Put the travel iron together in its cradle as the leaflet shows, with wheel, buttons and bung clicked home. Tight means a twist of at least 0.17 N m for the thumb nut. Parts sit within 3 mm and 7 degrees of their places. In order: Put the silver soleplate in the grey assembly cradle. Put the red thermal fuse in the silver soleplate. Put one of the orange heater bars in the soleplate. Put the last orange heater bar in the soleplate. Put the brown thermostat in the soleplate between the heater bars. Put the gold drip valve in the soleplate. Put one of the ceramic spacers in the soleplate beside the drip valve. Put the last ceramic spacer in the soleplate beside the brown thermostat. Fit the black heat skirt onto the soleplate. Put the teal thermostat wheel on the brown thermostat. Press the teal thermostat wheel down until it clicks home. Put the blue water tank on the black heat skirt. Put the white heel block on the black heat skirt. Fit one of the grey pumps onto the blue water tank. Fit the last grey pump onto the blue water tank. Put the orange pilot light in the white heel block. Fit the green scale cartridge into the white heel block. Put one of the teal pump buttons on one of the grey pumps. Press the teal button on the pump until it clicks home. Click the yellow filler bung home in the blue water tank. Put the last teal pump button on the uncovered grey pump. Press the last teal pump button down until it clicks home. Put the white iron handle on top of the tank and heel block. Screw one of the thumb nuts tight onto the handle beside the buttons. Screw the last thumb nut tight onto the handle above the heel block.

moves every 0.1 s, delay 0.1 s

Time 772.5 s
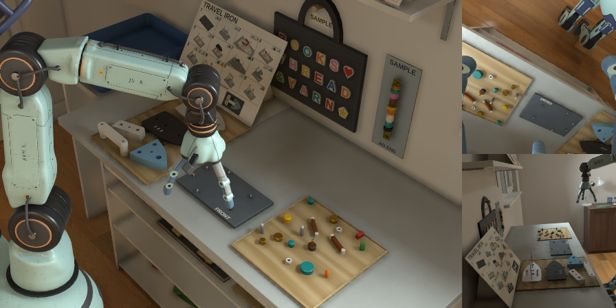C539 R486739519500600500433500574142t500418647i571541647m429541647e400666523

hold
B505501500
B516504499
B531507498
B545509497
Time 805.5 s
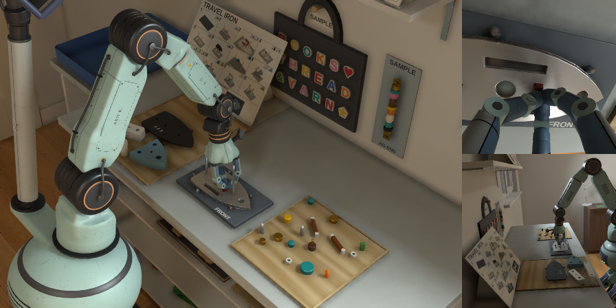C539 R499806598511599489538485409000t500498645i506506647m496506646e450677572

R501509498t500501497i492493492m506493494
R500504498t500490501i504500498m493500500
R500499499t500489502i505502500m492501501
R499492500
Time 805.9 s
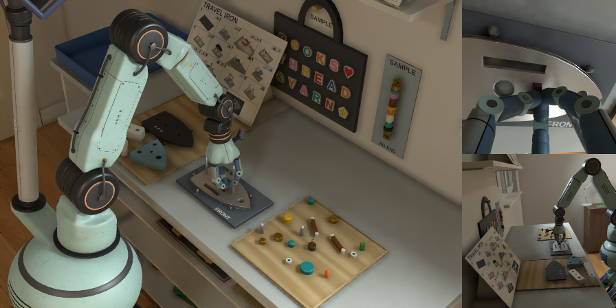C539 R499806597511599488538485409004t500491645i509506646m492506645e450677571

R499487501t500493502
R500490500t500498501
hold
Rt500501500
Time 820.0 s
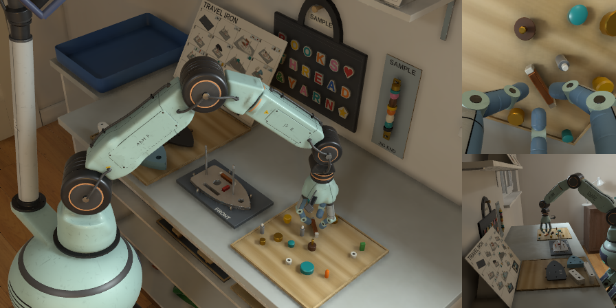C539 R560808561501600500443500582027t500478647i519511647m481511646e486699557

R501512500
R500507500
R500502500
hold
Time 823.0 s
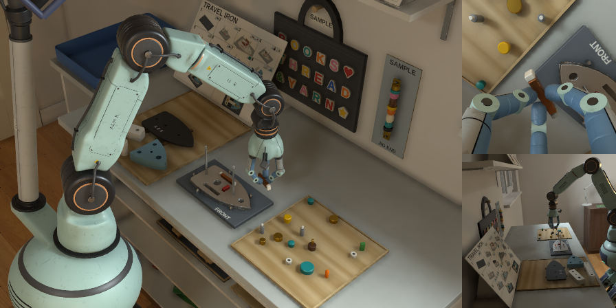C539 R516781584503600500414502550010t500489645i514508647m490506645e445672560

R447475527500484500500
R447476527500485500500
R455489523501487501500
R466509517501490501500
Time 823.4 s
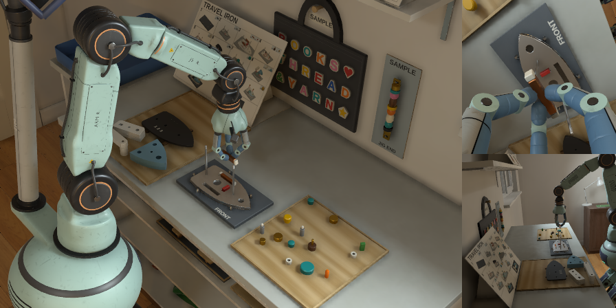C539 R495772595504600501405504530010t500489645i514508647m490506645e428667554

R480532511500494501500
R492551505
R498559501
R499556499
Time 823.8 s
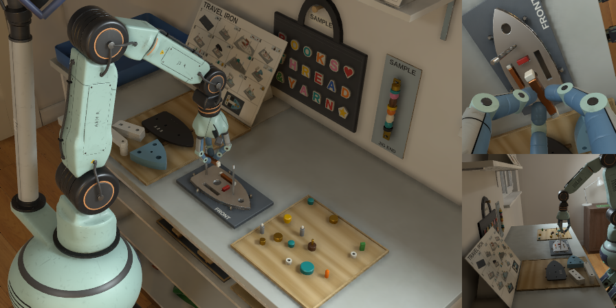C539 R489788598503600501403503525010t500489645i514508647m490506645e436669560

R499543499501500500500t501503499i490492494m503503499
R499528500
R500515500
hold
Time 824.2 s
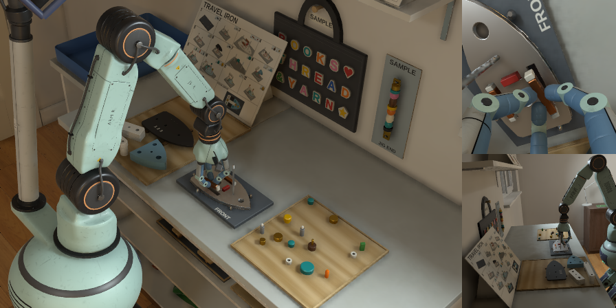C539 R489805598503600501403503525010t500489645i514508647m490506645e445673567

hold
hold
hold
R500501500499502500500
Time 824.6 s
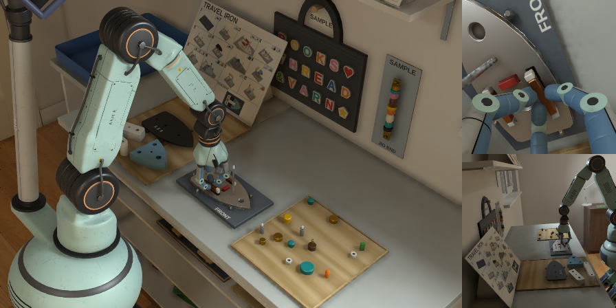C539 R489806598503600501403503525010t500489645i514508647m490506645e445673567

R501502501499505501500
R502503502499506501500
R501503501
hold
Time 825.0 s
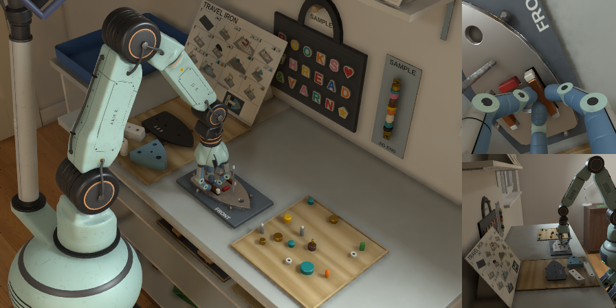C539 R490807598502600500405502531010t500489645i514508647m490506645e447674568

R500501500
hold
R499500499
hold
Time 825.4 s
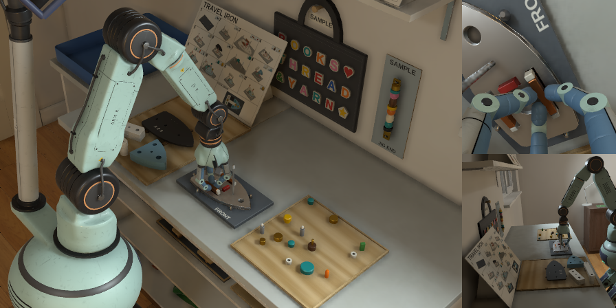C539 R490807598502600500405502531010t500489645i514508647m490506645e447674568

hold
hold
R500501500
R500502500
R500502500
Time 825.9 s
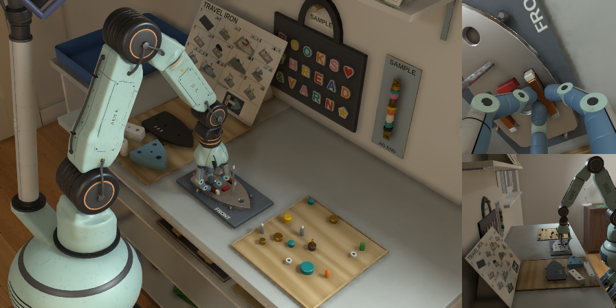C539 R489808598502600500405502531010t500489645i514508647m490506645e447675568

R500502500
hold
hold
Rt501503499i489493494
hold
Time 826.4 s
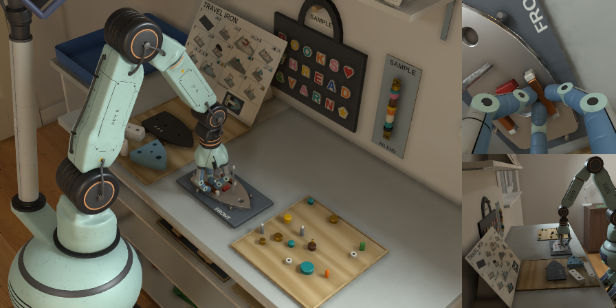C539 R489808598502600500405502531010t500489646i514508647m490506645e447675568

Rt500501499i495497497m501501500
Rt500500499i500499500m501500500
Rt500498500i502501500m498501500
hold
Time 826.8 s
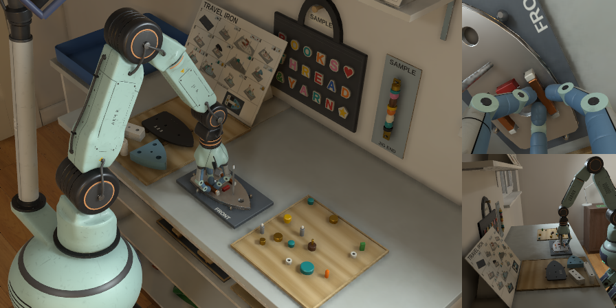C539 R489808598502600500405502531012t500488645i515509647m489506645e447675568

hold
R500500500
Rm501500500
hold
hold
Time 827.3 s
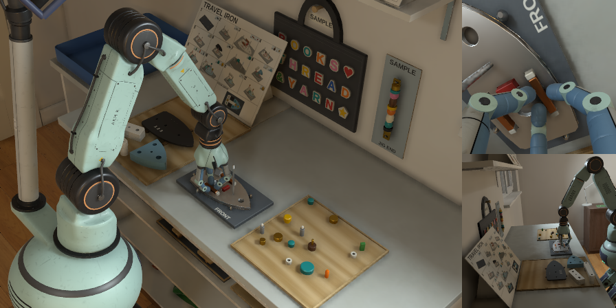C539 R489808598502600500405502531014t500487646i516509647m488507645e447675568

R500491500i497498499m499501501
R500480500t500502499i493496497m502499499
R500464500i495497498m501499500
R501451500t500497501i500500501m498501502
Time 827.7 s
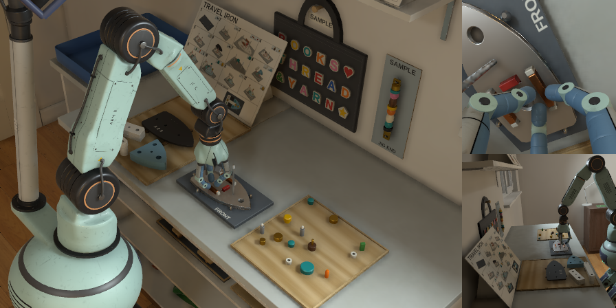C539 R489799598502600500405502531009t500488645i511506645m489506645e441672564

R501446500
R501465500
R501489500
R501500500
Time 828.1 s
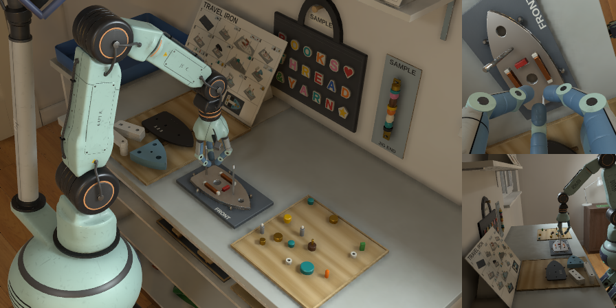C539 R489784598503600500405502531014t500485646i513507647m487508647e433668557

hold
hold
R500491500
R502481499
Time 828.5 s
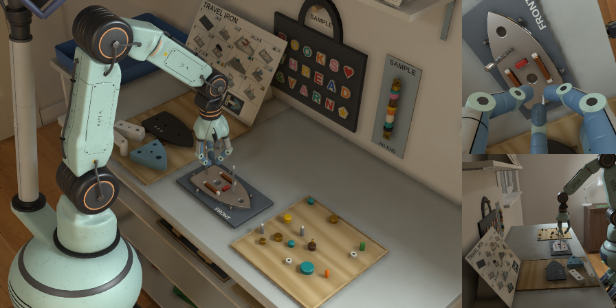C539 R490783598502600500405502531015t500485646i513507647m487508647e432668557

R508477493500501500500
R517479486
R530492476500502500500
R541506468500503500500
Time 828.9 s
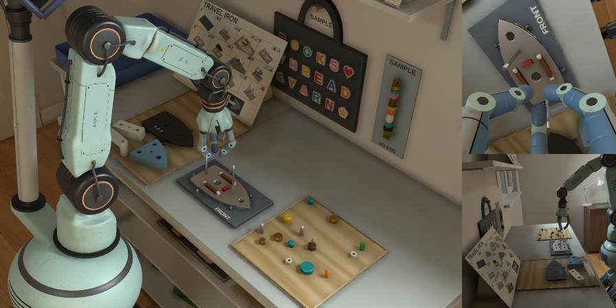C539 R497775592502600500406502533015t500485646i513507647m487508647e431667555

R546516463500504501500
R548520461500504500500
R548521461499504500500
R549521460499504500500
